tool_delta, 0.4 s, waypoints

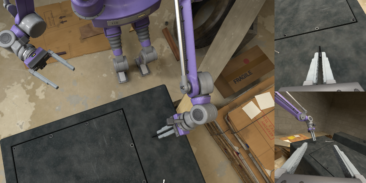R -269 684 255, 84 10 -54, -52 -15 -84, 80. L 102 862 60, -53 82 -23, -26 10 96, 9. Camera 1622, 0 96 28, 100 0 0

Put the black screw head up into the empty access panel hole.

R500500500 L552499505511459538491
